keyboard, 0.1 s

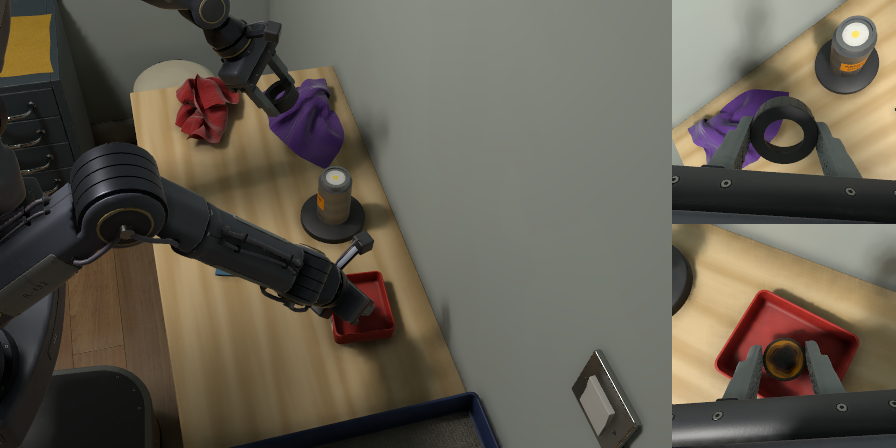R 86 1053 705, 41 83 38, 69 0 -72, 41. L -55 904 1029, 52 85 4, -36 27 -89, 59. Base. Camera 1917, 4 77 63, 100 -5 0

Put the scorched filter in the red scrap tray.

R> f5 s1 x4 L> x10
